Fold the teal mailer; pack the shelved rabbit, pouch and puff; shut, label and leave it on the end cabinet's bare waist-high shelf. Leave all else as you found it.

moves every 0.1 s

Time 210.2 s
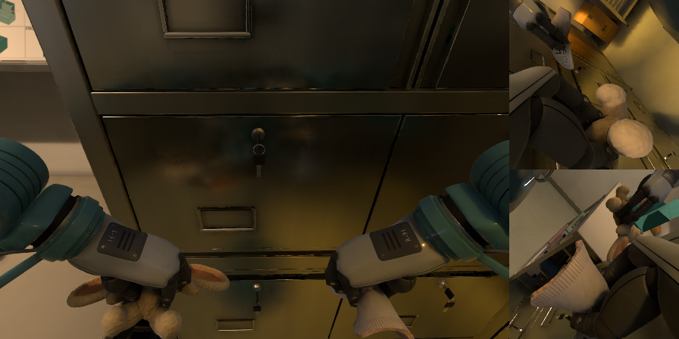C532 R534578296500598517400499503007t516523624i520543623m504547625e618566275 L471579296499599517400500496012t515477624i522451625m503450626e383556275 E500532

B502539501
B502535500
B502530500
B502525500
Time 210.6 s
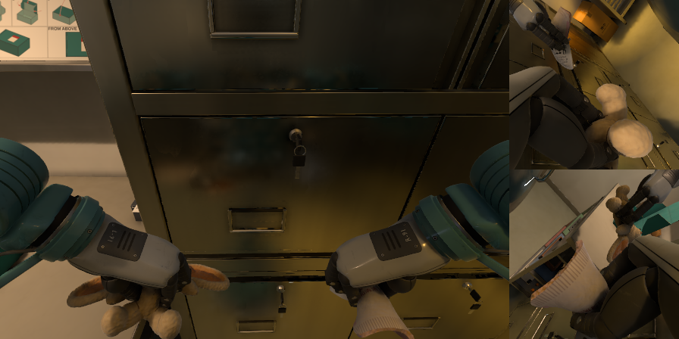C532 R534578296500598517400499503007t516523624i520543623m504547625e620566275 L471579296499599517400500496012t515477624i522451625m503450626e384556275 E500532

B501520501
B501515501
B500509500
hold
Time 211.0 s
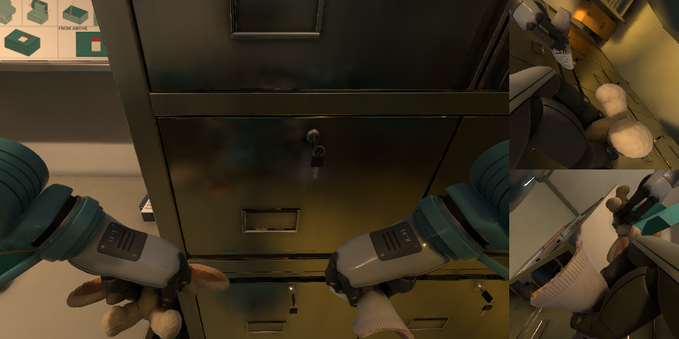C532 R534578296500598517400499503007t516523624i520543623m504547625e619566275 L471579296499599517400500496012t515477624i522451625m503450626e383556274 E500532

B500503500
B501507500
B501512500
B501518500
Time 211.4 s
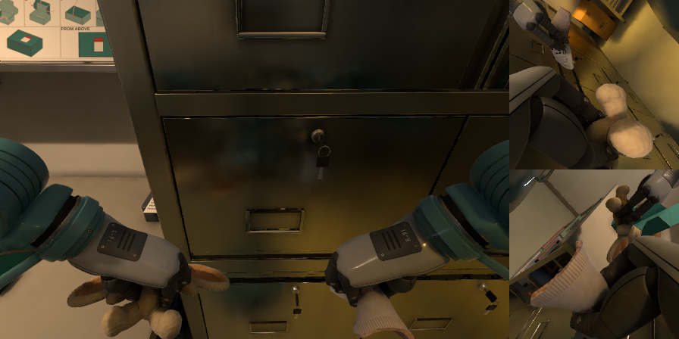C532 R534578296499598517400499503007t516523624i520543623m504547625e619566275 L471579296499599517400500496012t515477624i522451625m503450626e383556274 E500532

B501524501
B502529501
B502534500
B502538500
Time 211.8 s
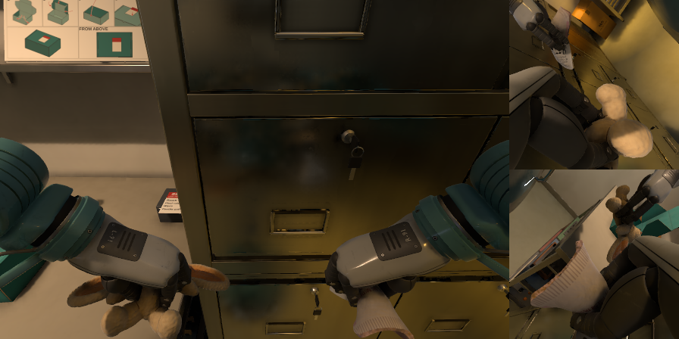C532 R534578296499598517400499503007t516523624i520543623m504547625e620566275 L471579296499599517400500496012t515477624i522451625m503450626e384556274 E500532

B502542501
B503547501
B503551500
B503554500
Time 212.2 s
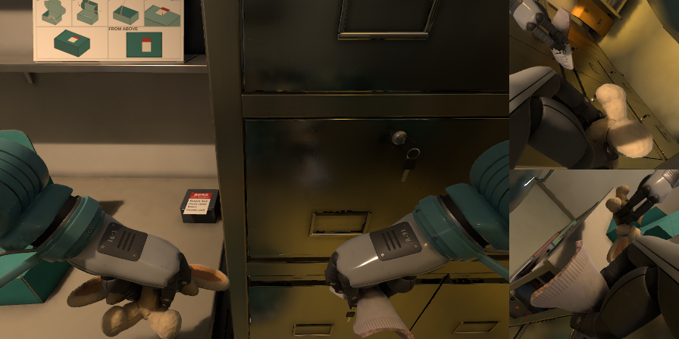C532 R534578296499598517400499503007t516523624i520543623m504547625e621566275 L471579296499599517400500496012t515477624i522451625m503450626e386556274 E500532

B504558501
B504561501
B504564501
B504566501
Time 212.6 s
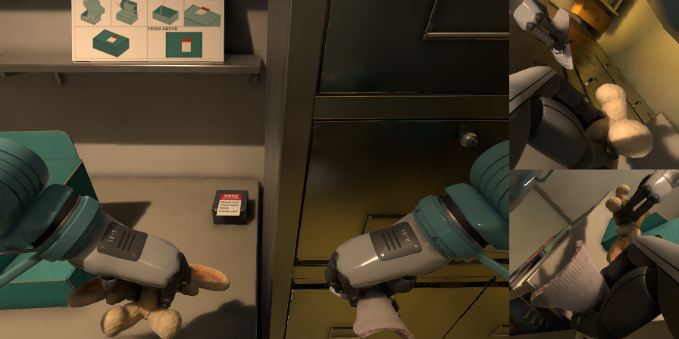C532 R534578296499598517400499503007t516523624i520543623m504547625e618566275 L471579296499599517400500496012t515477624i522451625m503450626e382556274 E500532

B504568501
B504569501
B504571501
B504572501
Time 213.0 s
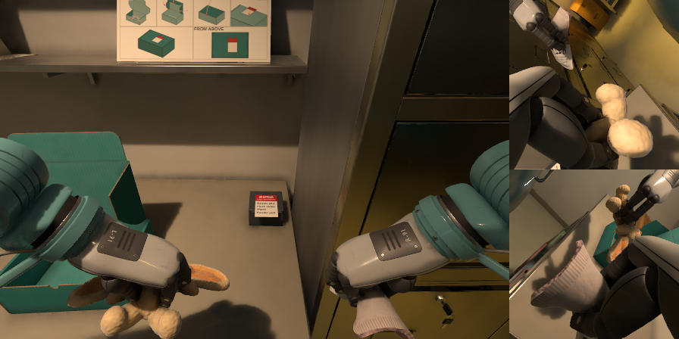C532 R534578296499598517400499503007t516523624i520543623m504547625e622566275 L471579296499599517400500496012t515477624i522451625m503450626e386556274 E500532

B504572501
B504572501
B504572501
B504571501
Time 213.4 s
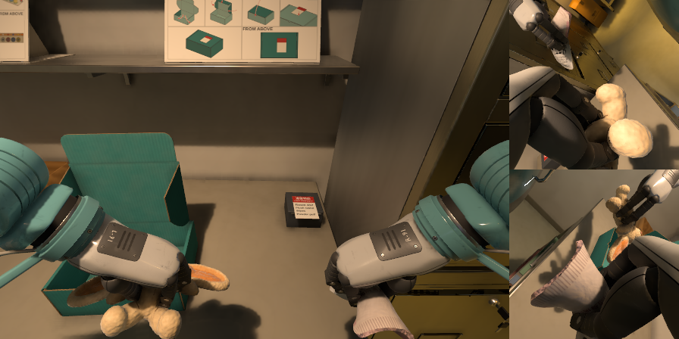C532 R534578296500598517400499503007t516523624i520543623m504547625e622566275 L471579296499599517400500496012t515477624i522451625m503450626e387556274 E500532

B504570501
B504569501
B504567501
B504564501
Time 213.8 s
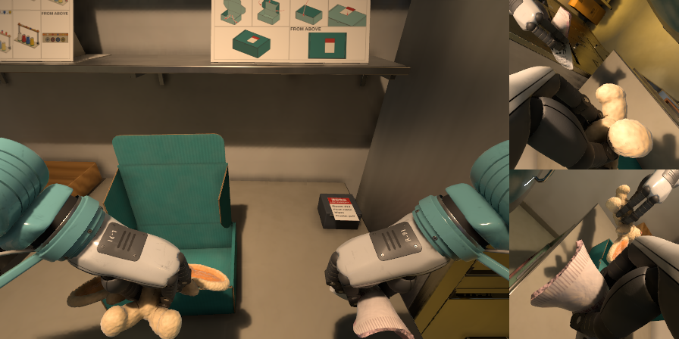C532 R534578296500598517400499503007t516523624i520543623m504547625e622566275 L471579296499599517400500496012t515477624i522451625m503450626e386556274 E500532

B504561501
B503558500
B503555500
B503552501
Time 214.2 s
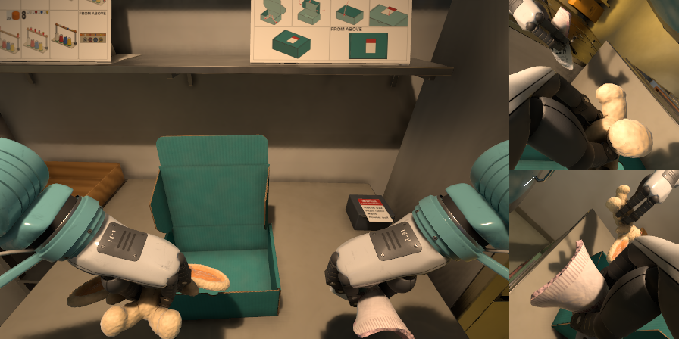C532 R534578296500598517400499503007t516523624i520543623m504547625e621566275 L471579296499599517400500496012t515477624i522451625m503450626e386556274 E500532

B503548501
B502543501
B502539500
B502534500
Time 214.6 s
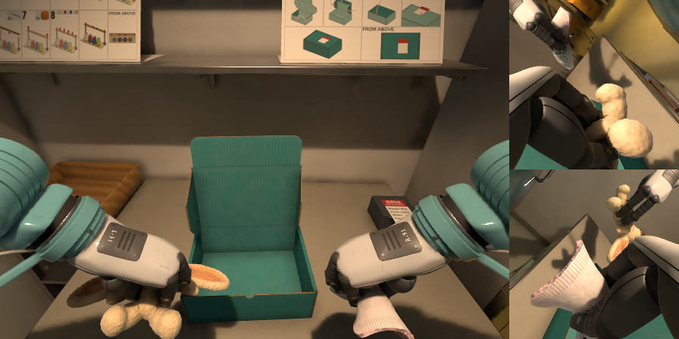C532 R534578296500598517400499503007t516523624i520543623m504547625e618566275 L471579296499599517400500496012t515477624i522451625m503450626e383556275 E500532

B502529501
B502524501
B501519500
B501514500
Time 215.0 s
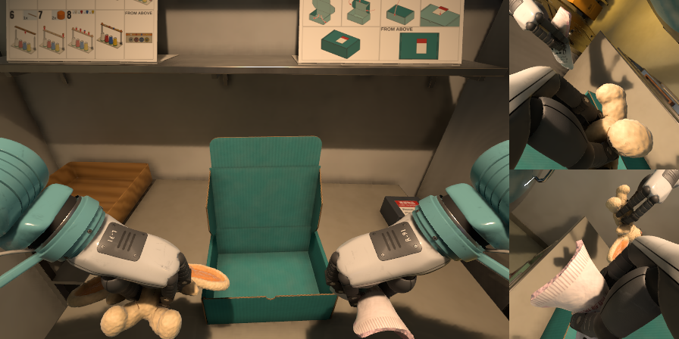C532 R534578296500598517400499503007t516523624i520543623m504547625e619566275 L471579296499599517400500496012t515477624i522451625m503450626e384556274 E500532

B500509500
hold
hold
hold
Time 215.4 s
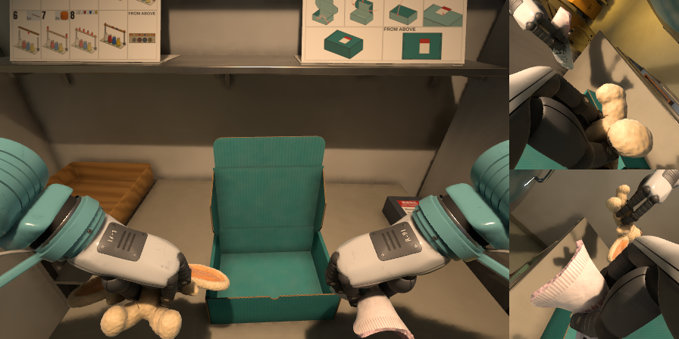C532 R534578296500598517400499503007t516523624i520543623m504547625e618566275 L471579296499599517400500496012t515477624i522451625m503450626e382556275 E500532

hold
hold
R498505509501503501500
R496512519503506502500
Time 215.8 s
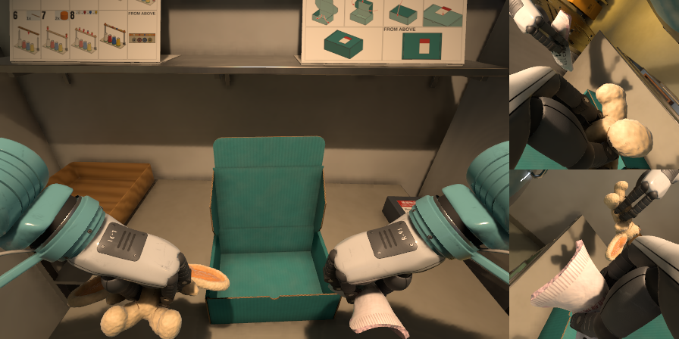C532 R534580299499598518400498506007t516523624i520543623m504547625e618567275 L471579296499599517400500496012t515477624i522451625m503450626e383556275 E500532

R493520531504510503500
R491525539505513504500
R490527543506515505500
R490528544507516505500
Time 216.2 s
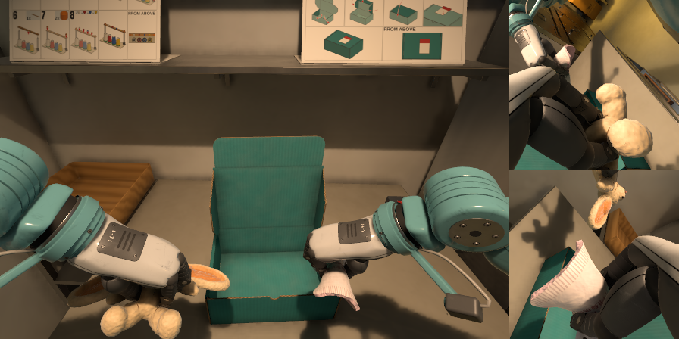C532 R530590315498597525403491525007t516523624i520543623m504547625e615574274 L471579296499599517400500496012t515477624i522451625m503450626e383556275 E500532

R490528544507515505500
R490528544507515505500
R489528544506515505500
R489530543506514504500
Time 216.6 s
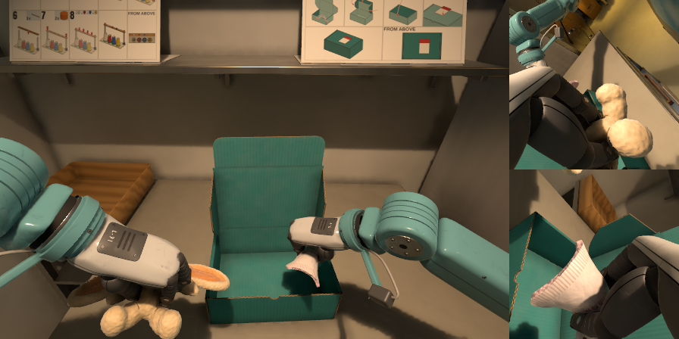C532 R525602334498594534412482544007t516523624i520543623m504547625e608583275 L471579296499599517400500496012t515477624i522451625m503450626e383556275 E500532

R490534540505510503500
R490537536503506502500
R492540530
R493543523
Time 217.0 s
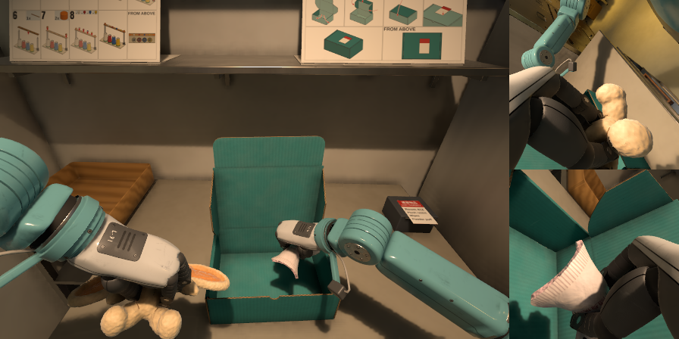C532 R522618349498593537416479550007t516523624i520543623m504547625e600591276 L471579296499599517400500496012t515477624i522451625m503450626e383556274 E500532

R496544514
R498544507
R500543503
R500541502
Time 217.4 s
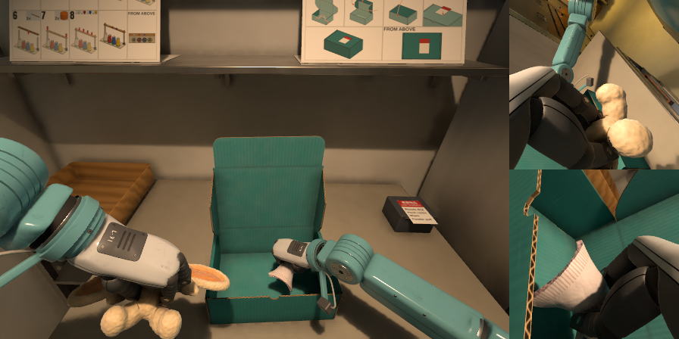C532 R521637352498593537416479549007t516523624i520543623m504547625e595596274 L471579296499599517400500496012t515477624i522451625m503450626e383556275 E500532

R500534501
R500527500
R500518500
R500512500
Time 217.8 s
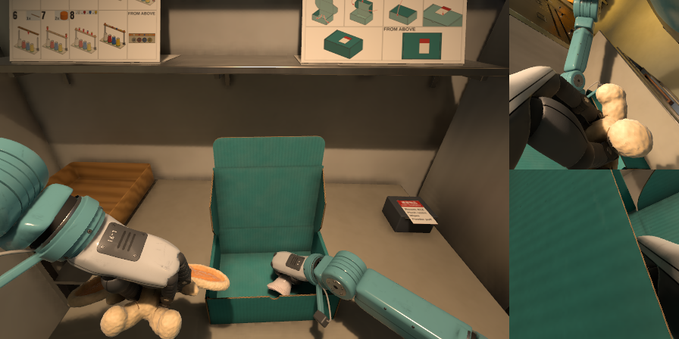C532 R521647352498593537416478549006t516523624i520543623m505546625e593599272 L471579296499599517400500496012t515477624i522451625m503450626e383556275 E500532

R500506500
hold
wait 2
Rt500506499i500502500m500502500
Rt500493502i502522506m499521504
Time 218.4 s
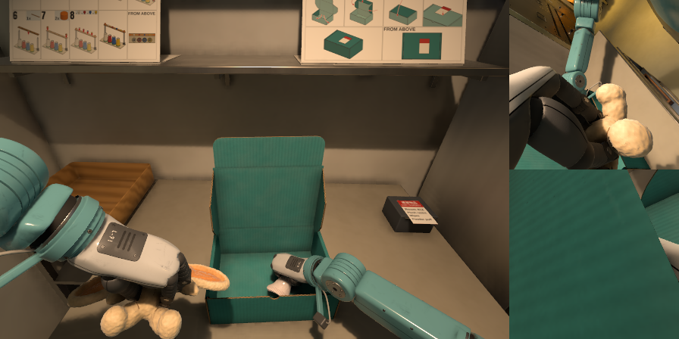C532 R521648352498593537416478549007t515523624i520543623m505546625e592600272 L471579296499599517400500496012t515477624i522451625m503450626e383556275 E500532

Rt500480502i501542505m499542503
Rt500479501i500548501m500543500
Rt501478498i499536495m501532495
Rt502482497i499525492m501515496
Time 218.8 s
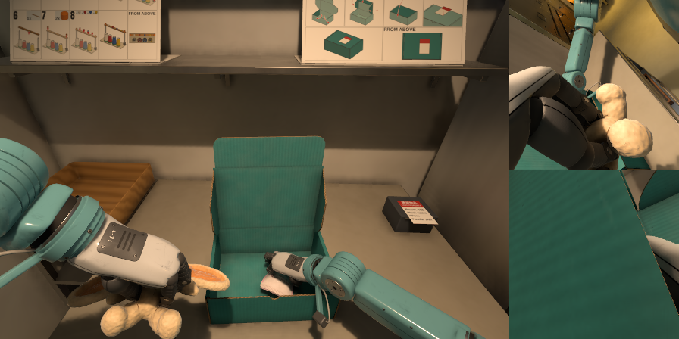C532 R521648352498593538416478549064t513508626i521585629m504588628e592600272 L471579296499599517400500496012t515477624i522451625m503450626e383556275 E500532

Rt503484497i500512495m500504499
Rt503487497i500501499
Ri500495502
Rt504494499
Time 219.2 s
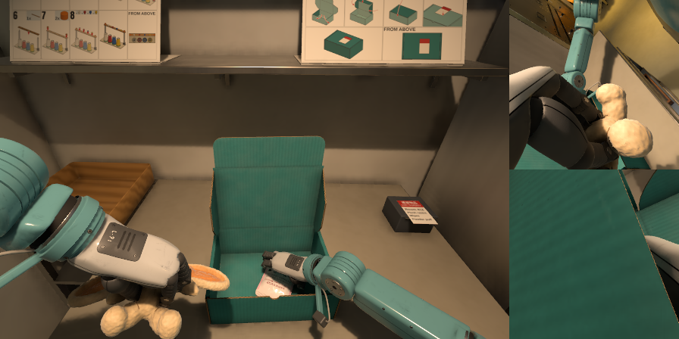C532 R521648352498593537416479549089t513493623i521599624m504596625e592600272 L471579296499599517400500496012t515477624i522451625m503450626e383556275 E500532

R501500499t504496500
R501493498t504498501
R501483498t503500501
R500472497t500506501
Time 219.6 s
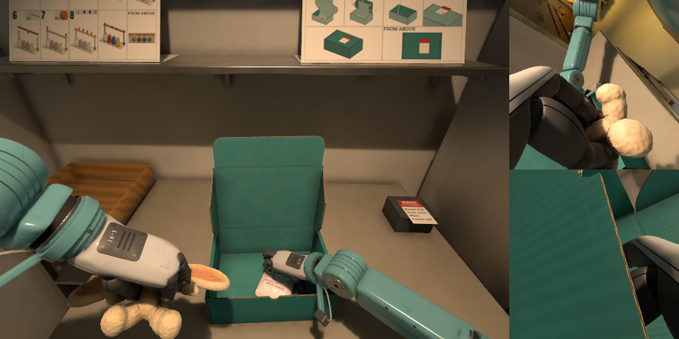C532 R521644351498593537416479549091t517490623i521596625m504596625e593599272 L471579296499599517400500496012t515477624i522451625m503450626e382556274 E500532

R502464494t498507501
R506458491t498506501
R508454488 L504502503500499500500
R510451486 L511506509501498500500
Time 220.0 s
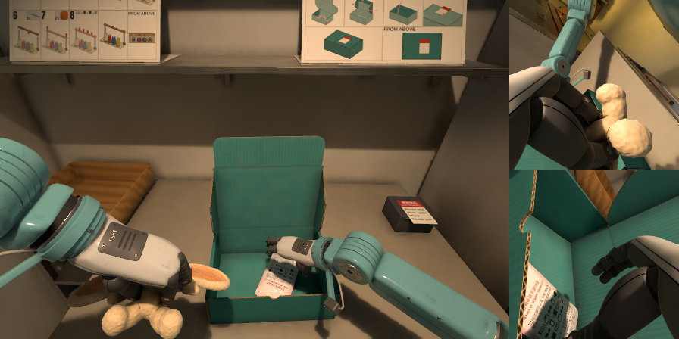C532 R523627348498593538416478549084t516497625i521596625m504596625e599595273 L472579297499599517400500496012t515477624i522451625m503450626e383557275 E500532

R511453482499498500500 L520511517502496499500
R510456476498495499500 L529516525504493498500
R509461468497492497500 L535519530505492498500
R508465462495489496500 L536520532504492498500
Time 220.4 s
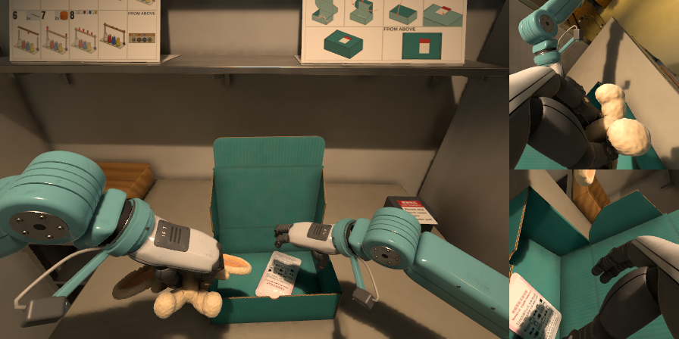C532 R527608337498593536412481544084t516498625i521596625m504596625e608586273 L483585306499598521401502487012t515477624i522451625m503450626e392562284 E500532

R507467459494487496500 L537520532504492498500
R506468457494486496500 L537521532505492498500
R506468457494486496500 L537521531505492498500
R507469457494486495500 L536520531505492498500
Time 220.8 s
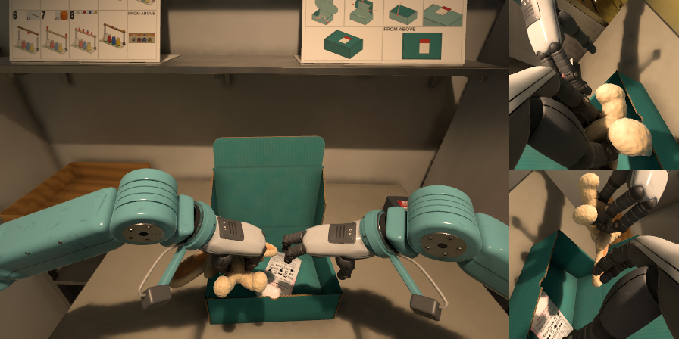C532 R530594319497596528405489528084t516498625i521596625m504596625e615577273 L498594320499596526403505476012t515477624i522451625m503450626e407568292 E500532

R507468457494486495500 L536520532505492498500
R506468457494486496500 L536521532505492498500
R505472463494487496500 L532524532504493498500
R504478471495490497500 L525529531504495498500
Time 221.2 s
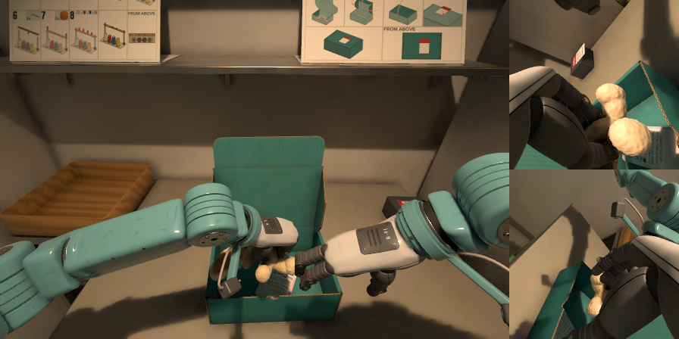C532 R533582301499598521400497509084t516498625i521596625m504596625e618568274 L513603334498595532406509466012t515477624i522451625m503450626e422574296 E500532

R502486482497494498500 L516535530503497499500
R501494492 L509541527
R500498498499499500500 L505544522
R500500501 L502545514e507514494
